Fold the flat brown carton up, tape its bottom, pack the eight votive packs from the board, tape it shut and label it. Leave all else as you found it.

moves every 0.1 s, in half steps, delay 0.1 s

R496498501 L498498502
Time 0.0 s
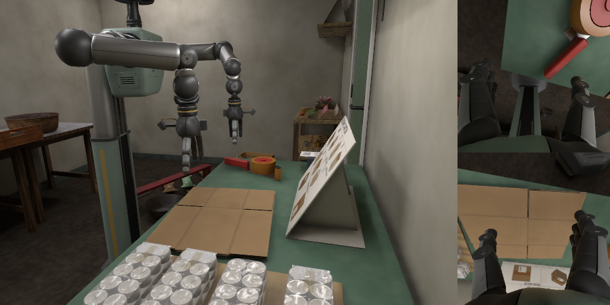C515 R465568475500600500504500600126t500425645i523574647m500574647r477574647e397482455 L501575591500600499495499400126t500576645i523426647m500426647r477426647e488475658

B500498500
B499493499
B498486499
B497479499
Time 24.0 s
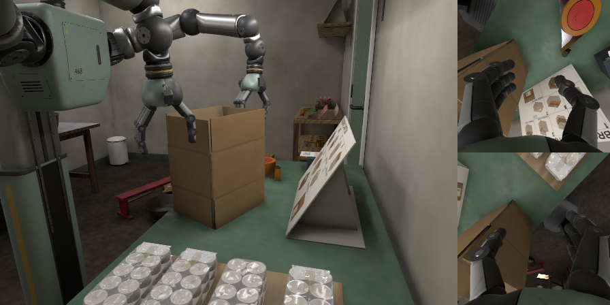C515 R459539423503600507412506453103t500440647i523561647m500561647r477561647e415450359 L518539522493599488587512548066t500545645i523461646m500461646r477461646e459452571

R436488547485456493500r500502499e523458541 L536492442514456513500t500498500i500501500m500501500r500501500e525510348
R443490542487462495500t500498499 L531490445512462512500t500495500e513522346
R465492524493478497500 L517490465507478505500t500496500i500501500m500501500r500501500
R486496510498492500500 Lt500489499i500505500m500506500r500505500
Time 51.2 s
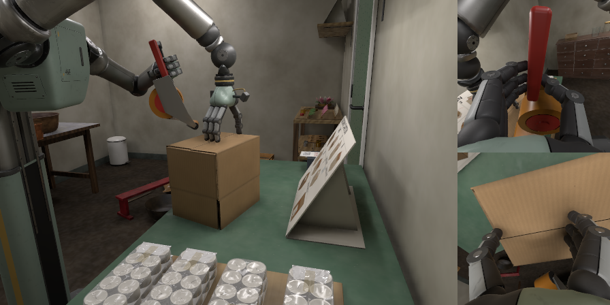C515 R493548483500600499436499423110t500435646i523563647m500563647r477563647e441436439 L444496496513501401405529488016t500518645i523484646m500484646r477485646e382514624

L481486368497498516500e592546414
R495510493 L488492371500486512500
L494494373498476508500
L501496378498468508500
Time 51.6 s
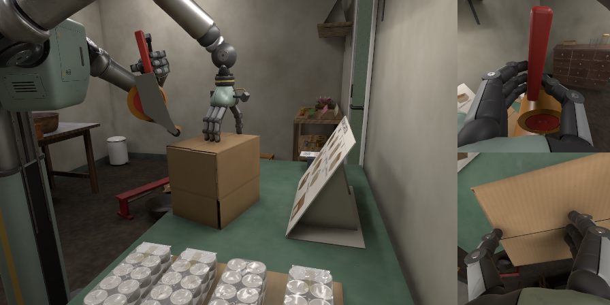C515 R493548483499600498436498423110t500435644i523563646m500563647r477563647e441436439 L441494468516501401403518484016t500518645i523485646m500484646r477484646e402524605

L509500390497460507500
L519506404497454506500e509570369
L526512419497454506500e481576368
Rt500500501 L527518434497454506500e456578369
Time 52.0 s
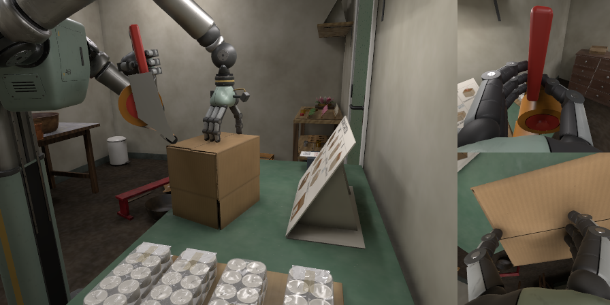C515 R493548483499600499436498423110t500435644i523563647m500563647r477563647e441436439 L445494445544500410411512456016t500518645i523485646m500484646r477484646e410538577

L526530450497458506500e443568381
Rt500501501 L525540464497462506500e446550398
L529550475497460506500e451532405
L532570482497456506500e449526407
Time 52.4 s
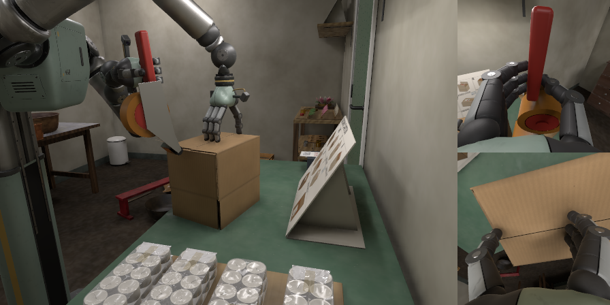C515 R493548483500600499436499423109t500435645i523562647m500562647r477563647e441436440 L451501435568500426427507432016t500518645i523485646m500484646r477484646e401551552

L532580490499456504500e459514419
Rm500503499 L519554498500470502500i500514494e481504451
L506522501500486500500e494500480
Rt500502500 L501506504
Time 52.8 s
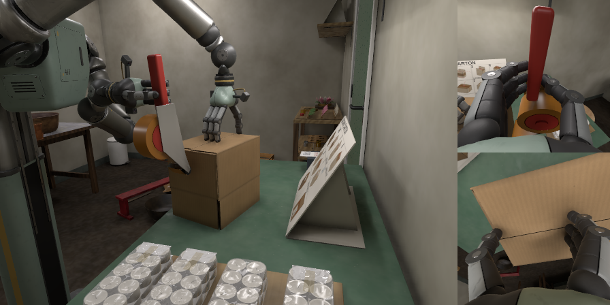C515 R493548482500600499436499423109t500435645i523562647m500562647r477563647e441436440 L457513433583500445445504417016t500518645i523485646m500484646r477484647e393554536

Ri500501500m500502500r500499500
Rm500499500
hold
Rt500502501 L498498502
L497498504
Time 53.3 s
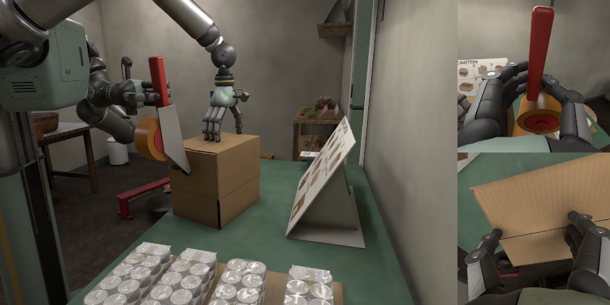C515 R493548482500600499436499423111t500435645i523563646m500563646r477564646e441436439 L457514434584501446446504416016t500518645i523485646m500484646r477484647e393554536

hold
Ri500501501
Rt500503501
Rr500498501
L503498507499500504500
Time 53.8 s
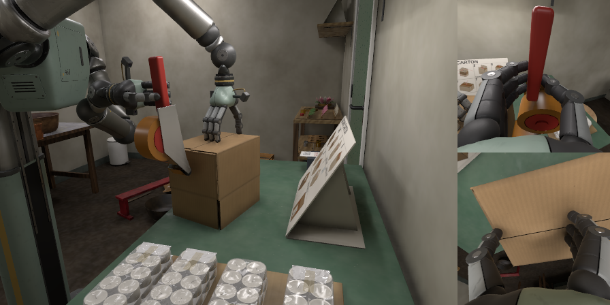C515 R493548482500600499436499423110t500435645i523563647m500563646r477564646e441436439 L457514434584501446446504416016t500518645i523485646m500484646r477484647e393554536

Rt500502500m500500501 L509500516498500508500
L512500523506500503500
L510498520518500493500
Rt500502500 L506496513525500485500
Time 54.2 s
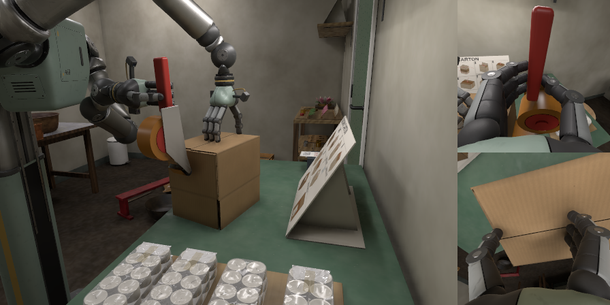C515 R493548482500600498436499423110t500436645i523563647m500564647r477564647e441436440 L459514437584504446446504416016t500518645i523485646m500484646r477484647e393554538

Ri500501500m500499500r500497501 L501498506528500479500e524488511
L500500502528500481500
L502496502528498483500i500519493r500507498
Ri500502499 L500490502521498488500
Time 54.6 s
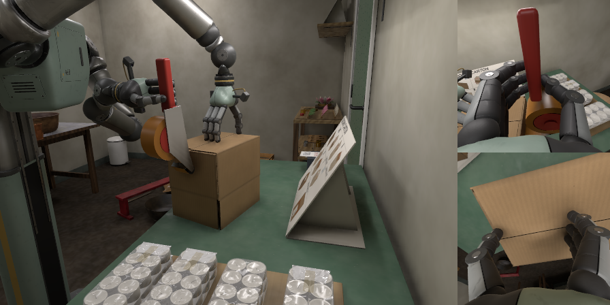C515 R493548482500600498436498423109t500436645i523562647m500563647r477563647e441436440 L460514438584504446447526419016t500519645i523481647m500485646r477488645e397553540

L500484502514500492500t500474488i500522491r500502499
L499474504
L499462504505500495500e518486489
Rt500501501i500500501 L499456504e521484486
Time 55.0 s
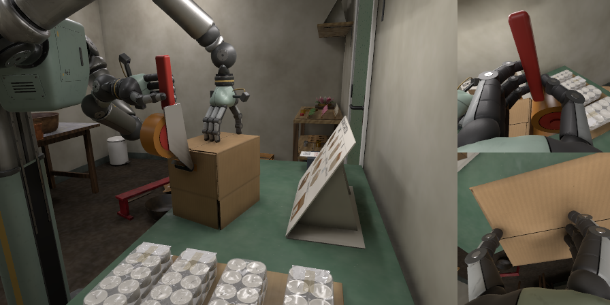C515 R493548482499600499436498423109t500436645i523564646m500562647r477563647e441436439 L459511438585505447449536422017t500520645i523479647m500485646r477490645e399551538

Rm500501500 L499458506e515484485
Ri500499500r500498500 L499464506498500502500e509490485
L499476504486500508500i500524490m500513495r500501500
L504486501481498515500e502498488
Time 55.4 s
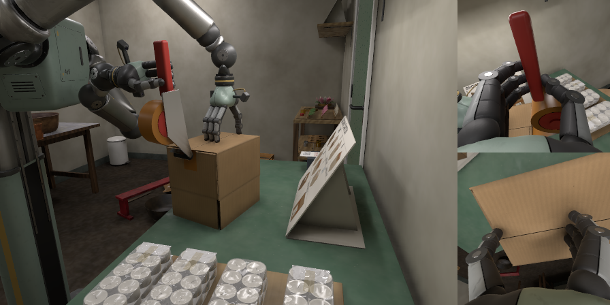C515 R493548482499600499436499423109t500435645i523564647m500563647r477563647e441436439 L459503438585504447449534421017t500520645i523479647m500485646r477490645e401549534

Ri500499500 L509484496482498521500e520482481
L509474496486500520500t500474487i500520492r500504499e536468482
Rt500501500i500499501 L502462502492500511500r500506498e538468485
Ri500498501 L501458516495500505500i500517494r500508497e533472498
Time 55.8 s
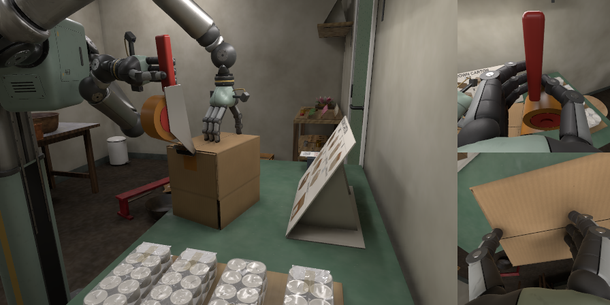C515 R493548482499600499436499423110t500435645i523564646m500563646r477563646e441436439 L461500438584509447446515417016t500519645i523483646m500485646r477486646e404546531

Rr500498501 L508466534495500503500e528482522
L512476535495500503500e517494530
Rt500501500 L506488520
hold
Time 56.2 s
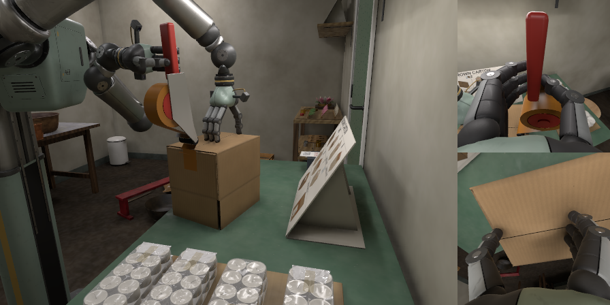C515 R493548482500600499436499423110t500436645i523564647m500563646r477563646e441436439 L463493443584510446445510417016t500518645i523484646m500485646r477485647e410542533

hold
hold
Ri500497500
L497498504498500500500
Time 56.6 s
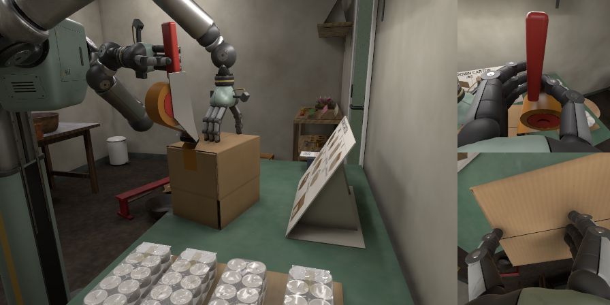C515 R493548482499600499436499423110t500436645i523564647m500563647r477563647e441436439 L463493443584510446445510417016t500518645i523484646m500485646r477485647e410542534

L500500510489498504500t500475488r500510496
L507504518482498509500
Ri500498501 L508510520486500510500
L506514520491500506500
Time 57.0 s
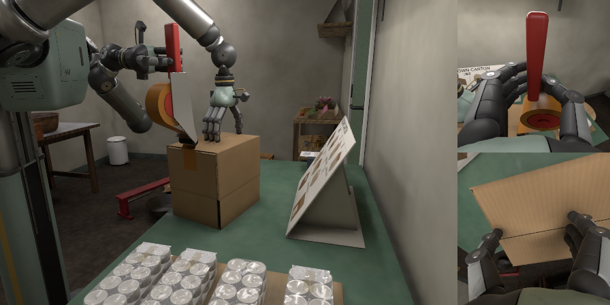C515 R493548482499600499436499423110t500435645i523562646m500563647r477563647e441436439 L464494445584509446446502416016t500518645i523484646m500485646r477485646e408544535

L502516513
L499512504
L498512500
L498510500500500502500
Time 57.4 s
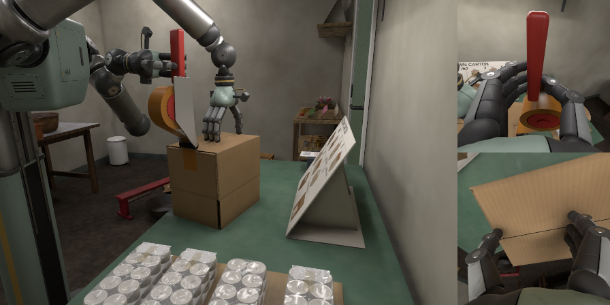C515 R493548482500600499436499423110t500436645i523563647m500563647r477563647e441436439 L466497448584509446446497416016t500518645i523484646m500485646r477485646e404548540

Ri500499501 L502508502
L505506505
hold
hold
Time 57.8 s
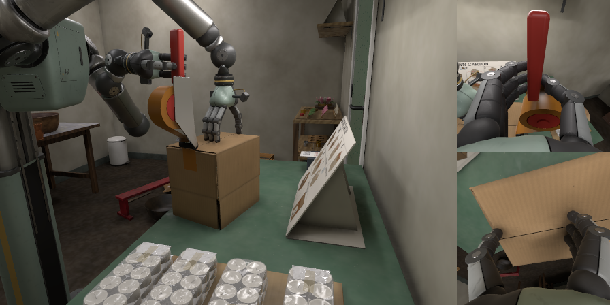C515 R493548482500600498436499423110t500435645i523563647m500564647r477563647e441436439 L466497448583508446446497416016t500518645i523484646m500485646r477485646e404548540

hold
R504460489502490498500t500504500i500497500m500496500r500496500e497490475
R513420476504480499500t500507500i500494500m500493500r500493500e492480458
R528402459504482499500t500499500i500491500m500490500r500491500e491480451
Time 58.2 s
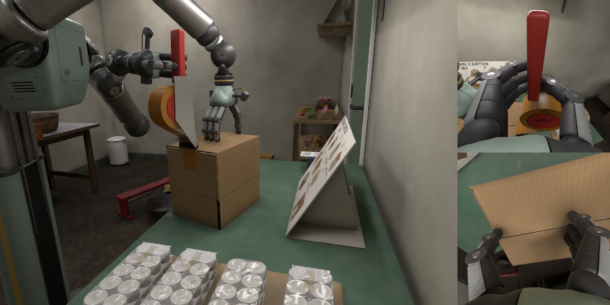C515 R493545482499600498438498421109t500436645i523562647m500563647r477561647e441435438 L466497449583508446446496416016t500518645i523484646m500485646r477485646e404548541

R535412444502490500500t500498500i500490500m500489500r500490500e498496459
R542418429500496500500i500489500m500489500r500489500e501504462
R542428419i500489500m500489500r500489500e500504469
R538434410i500489500m500488500r500488500
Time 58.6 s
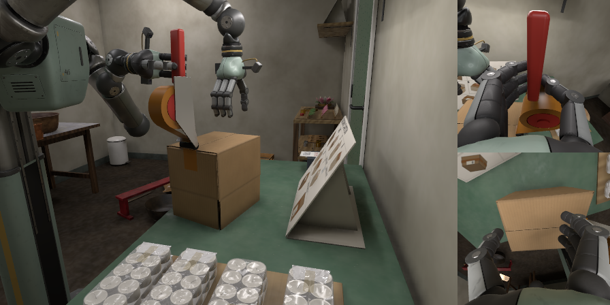C515 R501525470500600500446500416096t500436645i523551647m500551647r477550647e439433427 L466497448583508446446497416016t500518645i523484646m500485646r477485646e404548540

R531440412t500508501i500499500m500498500r500498500
R516462446t500522501i500494500m500493500r500494500
R505486483t500507500i500498500m500498500r500498500
Rt500505499i500495500m500496500r500496500
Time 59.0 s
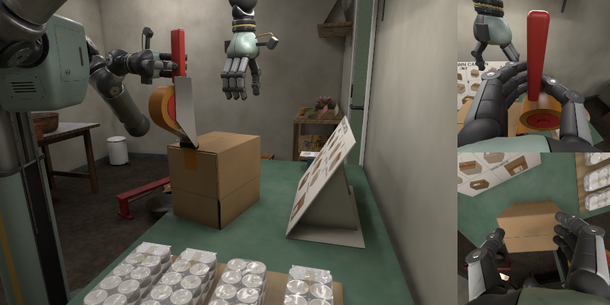C515 R508513452500600501446501416082t500442646i523543647m500542647r477542647e437430423 L466497448583508446446497416016t500518645i523484646m500485646r477485646e404548540

Rt500502499m500498500
Rt500507499
Rt500510500
Rt500507500
